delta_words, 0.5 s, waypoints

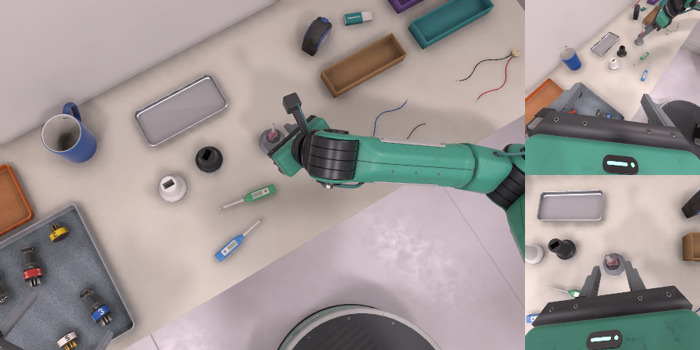R 33 908 271, -36 84 40, 74 0 67, 44. L -279 717 -57, 25 67 70, 86 18 -47, 110. Camera 988, 0 98 21, 100 0 0

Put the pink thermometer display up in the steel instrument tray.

R left 7 down 13 away 7 ccw 1 close 6 L right 0 tipaway 0
